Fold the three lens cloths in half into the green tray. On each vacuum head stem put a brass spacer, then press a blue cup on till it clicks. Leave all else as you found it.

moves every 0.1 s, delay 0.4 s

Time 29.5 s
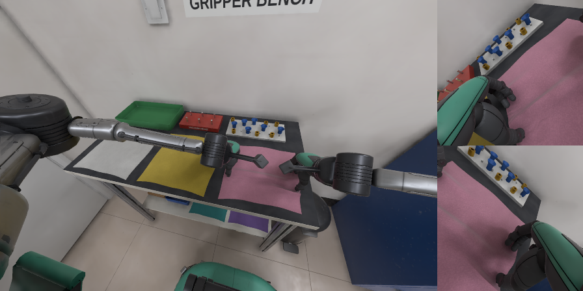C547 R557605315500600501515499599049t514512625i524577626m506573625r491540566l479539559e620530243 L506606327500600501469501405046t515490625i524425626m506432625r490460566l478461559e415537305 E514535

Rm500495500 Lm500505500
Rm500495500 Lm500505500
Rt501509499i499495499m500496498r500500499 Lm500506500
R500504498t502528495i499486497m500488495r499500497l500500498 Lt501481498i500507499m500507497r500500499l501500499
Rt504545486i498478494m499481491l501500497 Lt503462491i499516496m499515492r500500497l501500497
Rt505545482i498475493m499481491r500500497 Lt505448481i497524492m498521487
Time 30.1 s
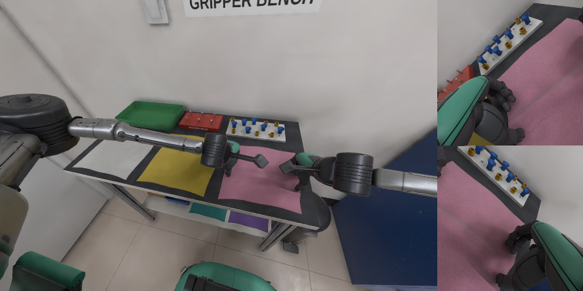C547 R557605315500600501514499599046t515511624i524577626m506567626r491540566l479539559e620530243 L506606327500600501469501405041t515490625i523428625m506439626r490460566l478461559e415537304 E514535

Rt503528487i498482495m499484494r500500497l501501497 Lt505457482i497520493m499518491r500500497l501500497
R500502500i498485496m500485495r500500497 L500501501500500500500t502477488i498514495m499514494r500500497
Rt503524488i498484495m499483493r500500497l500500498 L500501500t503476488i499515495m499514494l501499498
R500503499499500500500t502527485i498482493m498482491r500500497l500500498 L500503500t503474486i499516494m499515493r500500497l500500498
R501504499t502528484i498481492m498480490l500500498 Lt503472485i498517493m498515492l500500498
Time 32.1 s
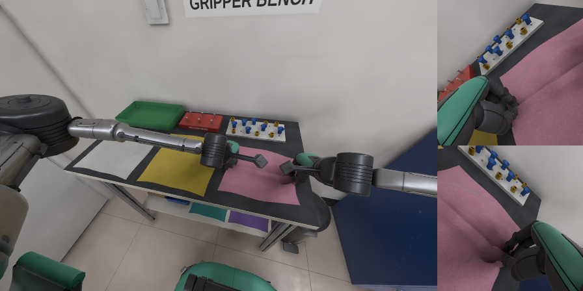C547 R557605315500600500514499599000t521543621i524555625m505538620r490543556l478542551e620530243 L506606328500600501469501405000t519455620i525446626m503472613r490457556l478458551e415537305 E514535

Ri494476488
Rt501536478
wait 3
R499502500t501536477 L500502500
R499499500 L500499500
R500496501i494475488 L500496500
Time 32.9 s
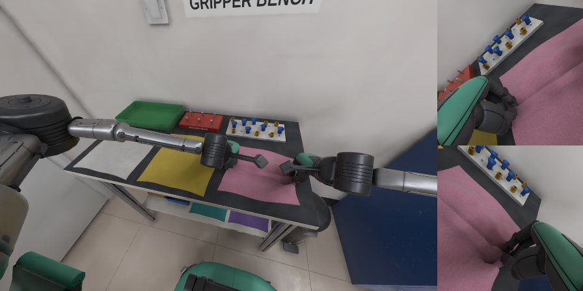C547 R557605315500600500515500599000t521543622i524555625m505538621r490543556l478542551e620530243 L506606327500600501469501405000t518454620i524445626m503471613r490457556l478458551e415537305 E514535

R500493501 L500493500
R500490500 L499490499t505473482i493526487m500501500
R500489500 L499489499t505476484
R501488500i494474487 L500488500499500500500
R501489500 L500488500
R501489500 L500488500
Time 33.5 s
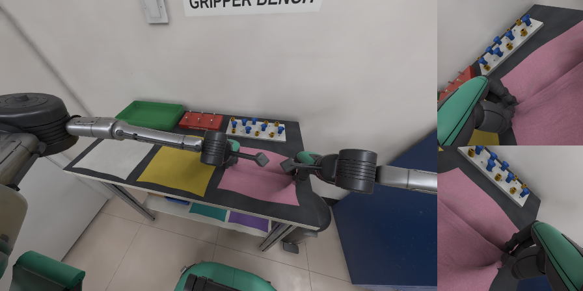C547 R557603314500600500514500599000t520544622i524555626m505538621r490543556l478542551e620529242 L506604327500600500469500405000t516449618i525445626m504470614r490457556l478458551e414536304 E514535

R500488501 L500489500
R500489500 L500490500
R500492500 L500492500
R500494500 L500493499
R500494501 L500495500
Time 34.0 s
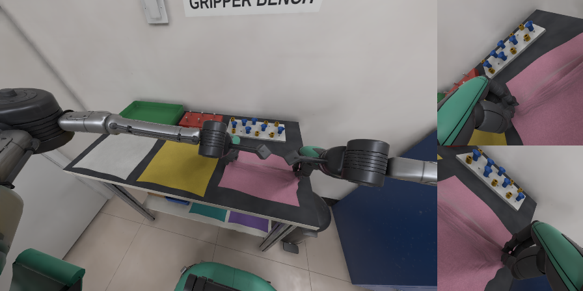C547 R557598314500600500514500599000t520544622i524555626m505538621r490543556l478542551e621527241 L506598327500600500469500405000t516449618i525445626m504470614r490457556l478458551e413534304 E514535

L500497500
hold
hold
R500500499500500501500
hold
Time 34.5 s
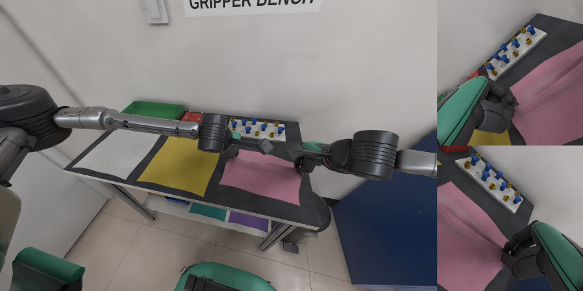C547 R557593315500600500514500599000t520544622i524555626m505538621r490543556l478542551e621526241 L506594327500600500469500405000t516449618i525445626m504470614r490457556l478458551e413533304 E514535

hold
hold
R500496500 L499496500
R500492500 L499491500e501493500
R500488500 L500488500
R501487500 L500487500
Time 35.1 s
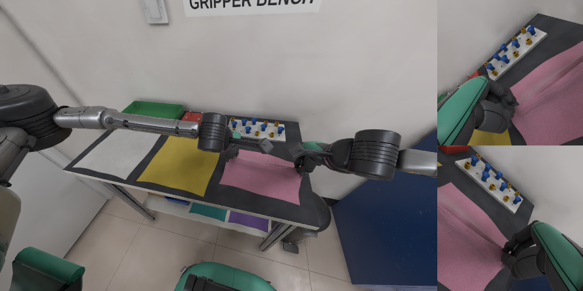C547 R557593315499600500514500599000t520544622i524555626m505538621r490543556l478542551e621526240 L506594327500600500469500405000t516449618i525445626m504470614r490457556l478458551e413533304 E514535

R501484501500500499500 L500485500
R500483500e499490499 L500483500
R500481500 L500480500
R500479501 L500478500
R501478501 L500478500
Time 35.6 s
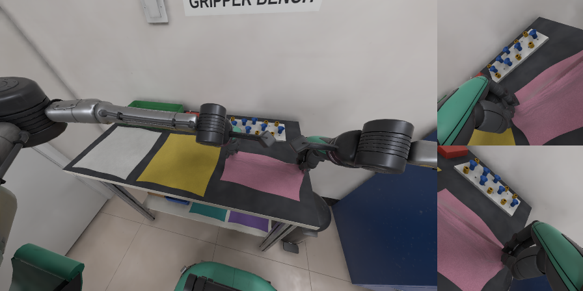C547 R557588315499600500514500599000t520544622i524555626m505538621r490543556l478542551e621524239 L506589327500600500469500405000t516449618i525445626m504470614r490457556l478458551e413530304 E514535

R501477502 L500477501
R501477502 L500477502
R500478502 L501478502
R500480504 L501480503e500488499
R501482505 L502482504e501491500
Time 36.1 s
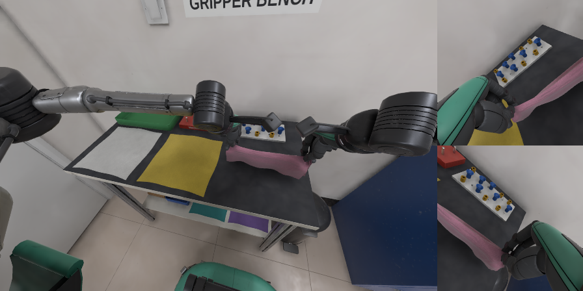C547 R557579315500600500514500599000t520544622i524555626m505538621r490543556l478542551e621520238 L506580327500600500469500405000t516449618i525445626m504470614r490457556l478458551e412526303 E514535

R501485505 L502485505e502492500
R501487505 L502487505e501494500
R500488504 L501488504e502496500
R500491503 L501491502e500497500
R500495502 L500494502e500498500
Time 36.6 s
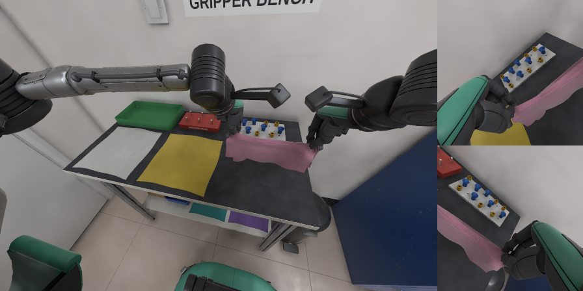C547 R557567317500600500514500599000t520544622i524555626m505538621r490543556l478542551e621517238 L507568329500600500469500405000t516449618i525445626m504470614r490457556l478458551e413521303 E514535

hold
L500500500
hold
hold
hold
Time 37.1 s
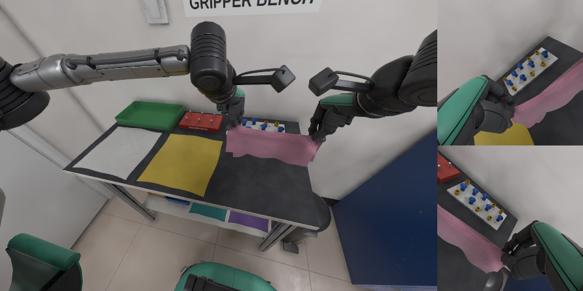C547 R557562319500600500514500599000t520544622i524555626m505538621r490543556l478542551e620515239 L507563330500600500469500405000t516449618i525445626m504470614r490457556l478458551e414519303 E514535

hold
hold
hold
hold
hold
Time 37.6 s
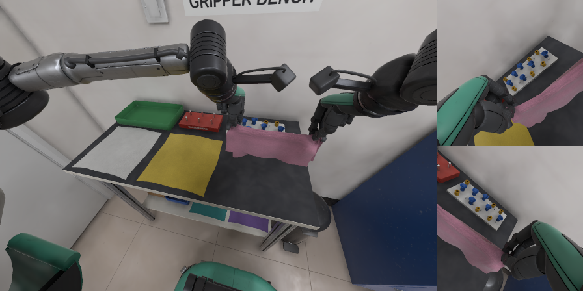C547 R557562319500600500514500599000t520544622i524555626m505538621r490543556l478542551e620515239 L507563330500600500469500405000t516449618i525445626m504470614r490457556l478458551e414519303 E514535

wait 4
B500505500
B501512500
B501521500
B501529500
B501537499
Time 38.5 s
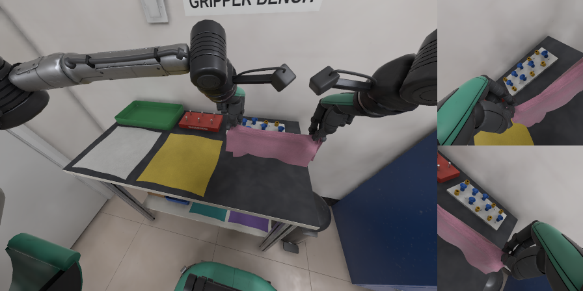C547 R557562319500600500514500599000t520544622i524555626m505538621r490543556l478542551e620515239 L507563330500600500469500405000t516449618i525445626m504470614r490457556l478458551e414519303 E514535

B501544499
R499499500 B502551499
B502556499
B502561499
B502565500
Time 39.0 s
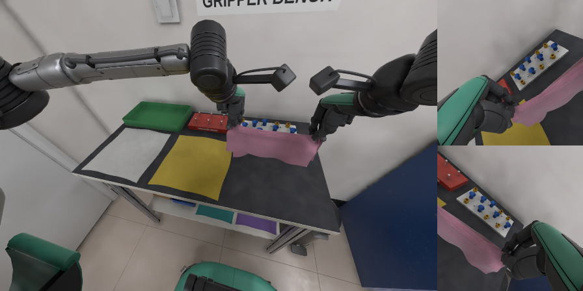C547 R557562319500600500514500599000t520544622i524555626m505538621r490543556l478542551e622515238 L507563330499600500469500405000t516449618i525445626m504470614r490457556l478458551e416519302 E514535

B502567500
B502569499
B502570499
B503569499
B502566499
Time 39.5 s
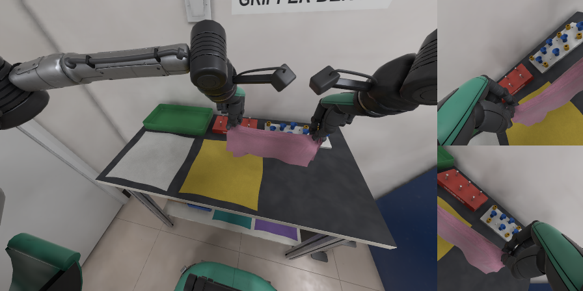C547 R557562319500600500514500599000t520544622i524555626m505538621r490543556l478542551e623515238 L507563330500600500469500405000t516449618i525445626m504470614r490457556l478458551e417519302 E514535

B502564499
B502560499
B502556500
B502550500
B502543499
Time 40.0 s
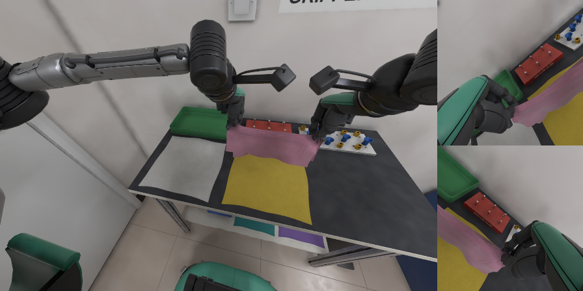C547 R557562319500600499514500599000t520544622i524555626m505538621r490543556l478542551e623515238 L507563330500600500469500405000t516449618i525445626m504470614r490457556l478458551e417518302 E514535

B501535499
B500528500
B501520500
B501511500
hold
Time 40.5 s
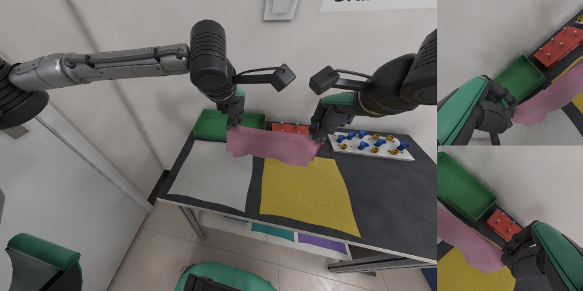C547 R557562319500600499514500599000t520544622i524555626m505538621r490543556l478542551e622515238 L507563330500600500469500405000t516449618i525445626m504470614r490457556l478458551e416519302 E514535

hold
hold
hold
hold
hold
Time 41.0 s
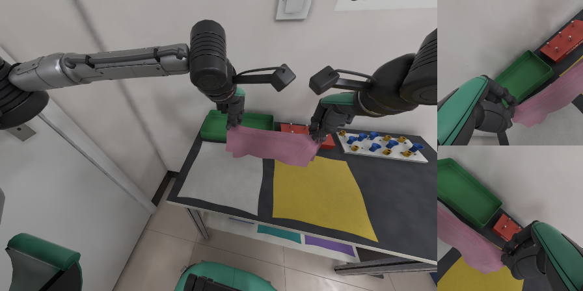C547 R557562319500600499514500599000t520544622i524555626m505538621r490543556l478542551e620515239 L507563330500600500469500405000t516449618i525445626m504470614r490457556l478458551e414519302 E514535

hold
hold
hold
hold
hold
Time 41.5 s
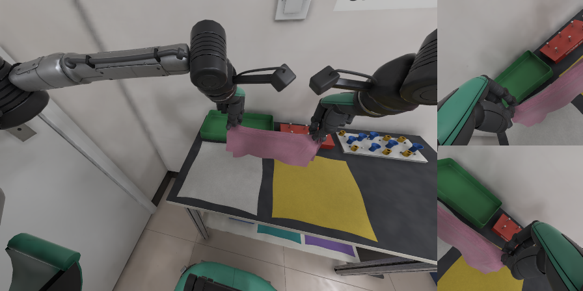C547 R557562319500600500514500599000t520544622i524555626m505538621r490543556l478542551e620515239 L507563330500600500469500405000t516449618i525445626m504470614r490457556l478458551e414519303 E514535

hold
hold
hold
hold
hold
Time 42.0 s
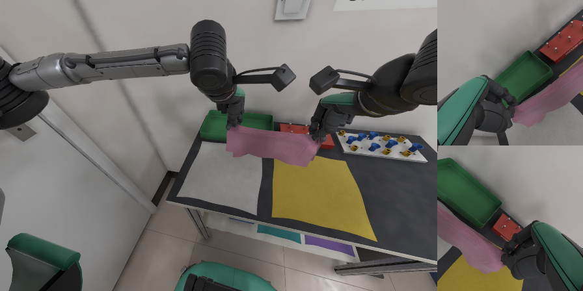C547 R557562319500600500514500599000t520544622i524555626m505538621r490543556l478542551e620515239 L507563330500600500469500405000t516449618i525445626m504470614r490457556l478458551e414519303 E514535

R498498503 L498498503
R496497506 L495497505
R494496507 L494496507
R493496507 L493496508
R494496508 L493496508
R494496509 L493495509
R493496510 L493495510
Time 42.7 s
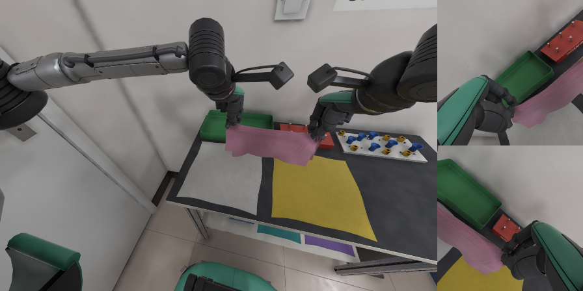C547 R557562320500600500514500599000t520544622i524555626m505538621r490543556l478542551e619514240 L506563331500600500469500405000t516449618i525445626m504470614r490457556l478458551e413519302 E514535

R492496511 L492495510
R492496512 L491496511
R492495513 L490496512
R491495514501499500500 L490496514500499500500
R490496515 L489496515
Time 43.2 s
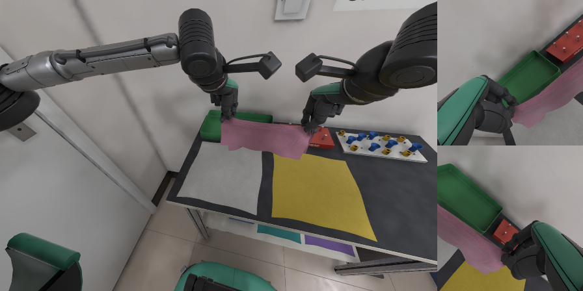C547 R553560324500600499514501599000t520544622i524555626m505538621r490543556l478542551e616513245 L503560336500600500469500405000t516449618i525445626m504470614r490457556l478458551e410519301 E514535

R489498516 L489497516
R489498517 L488498516
R488499519 L487498518
R487499520 L486499519
R486500521 L485500521e494500496
